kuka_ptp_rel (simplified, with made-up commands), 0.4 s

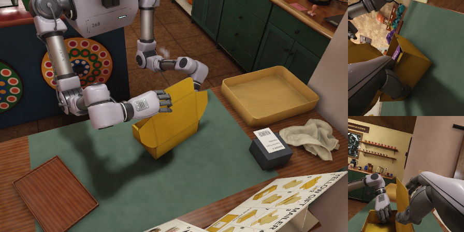R joints 29 8 106 85 -95 -20, 498 -71 247, -22 65 -72, 38 74 55, 58, tips 15 10 124, 24 83 125, 5 83 126, -14 83 122, -36 83 110. L joints 3 -8 115 33 -91 -91, 471 118 24, 47 -6 -88, -1 100 -7, 3, tips 14 -38 124, 21 -56 125, 5 -56 125, -12 -58 120, -30 -58 109. Torso joints 491. Base. Camera 1038 -478 888, -51 47 -72, 63 77 5

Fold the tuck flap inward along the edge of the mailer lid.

R: PTP_REL {A1 -0.07, A2 0.03, A3 0.10, A4 0.03, A5 0.01, A6 0.05}
R: GRIP(57.1)
L: PTP_REL {A1 -3.21, A2 -1.40, A3 0.29, A4 -1.55, A5 6.64, A6 -6.16}
L: GRIP(0.0)
